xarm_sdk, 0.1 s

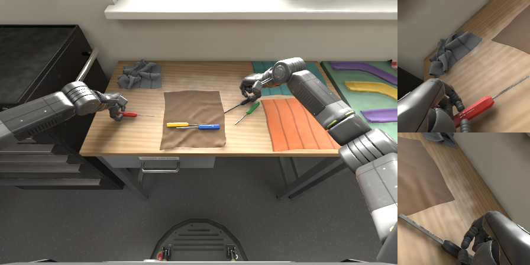R 636 -203 803, 0 0 -100, 84 55 0, 0, tips 18 36 105, 19 52 106, 7 44 68, -10 41 61, -21 40 55. L 553 306 792, 0 0 -100, -100 4 0, 5, tips 18 -32 106, 18 -60 108, 7 -45 63, -10 -43 56, -22 -42 51. Base. Head 0 52. Camera 101 1 1337, 56 0 -83, 0 -100 0
right.set_servo_cartesian([635.7, -202.8, 803.1, 179.9, 0.1, 123.3])
right.set_gripper_position(0)
right.move_thumb(17.7, 35.8, 104.8)
right.move_index(19.3, 51.8, 106.4)
right.move_middle(6.7, 43.8, 68.4)
right.move_ring(-9.7, 41.0, 60.8)
right.move_little(-21.3, 40.3, 54.9)
left.set_servo_cartesian([553.3, 305.6, 792.2, 179.9, -0.1, -92.0])
left.set_gripper_position(47)
left.move_thumb(17.9, -32.3, 106.2)
left.move_index(18.1, -60.1, 107.6)
left.move_middle(6.6, -45.1, 62.6)
left.move_ring(-10.5, -42.5, 55.9)
left.move_little(-22.1, -41.6, 51.0)
base.move(0.0, 0.0, 0.0)
head.move(0.0, 51.9)

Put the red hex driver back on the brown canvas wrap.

right.set_servo_cartesian([635.8, -202.4, 807.8, 179.9, 0.0, 123.4])
right.set_gripper_position(1)
right.move_thumb(17.7, 39.9, 105.8)
right.move_index(19.3, 50.8, 107.4)
right.move_middle(6.6, 43.8, 73.9)
right.move_ring(-9.7, 40.6, 66.3)
right.move_little(-21.1, 39.3, 59.4)
left.set_servo_cartesian([553.4, 305.9, 797.4, 179.9, -0.2, -92.0])
left.set_gripper_position(0)
left.move_thumb(17.4, -36.4, 103.2)
left.move_index(19.1, -52.6, 103.9)
left.move_middle(6.7, -44.4, 63.4)
left.move_ring(-10.7, -42.7, 55.6)
left.move_little(-21.7, -41.7, 51.1)
base.move(-0.1, 0.0, 0.0)
head.move(-0.1, 51.9)
